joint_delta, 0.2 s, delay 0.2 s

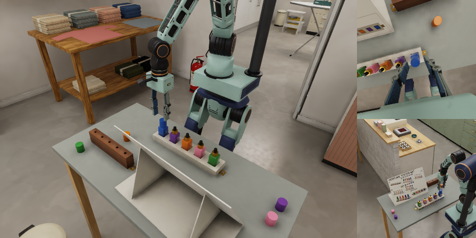R joints -16 22 -26 126 17 36 -22, 408 -43 144, 0 0 -100, 1 -100 0, 53. Torso joints 410. Base. Camera 994 540 701, -63 -52 -58, -65 76 2

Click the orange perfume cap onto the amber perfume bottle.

R597588515365524556424500
